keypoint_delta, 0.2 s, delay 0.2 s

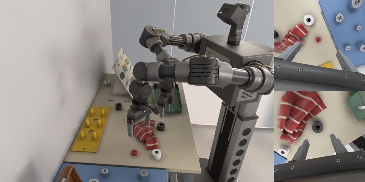R 159 714 1010, -1 100 0, 56 0 83, 62. L 13 648 788, -1 100 0, -70 0 -72, 104. Base. Camera 838, 0 49 87, 100 0 0

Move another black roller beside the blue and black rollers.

R495502501502500500502499500 L494502503501501499502500499 B500500498
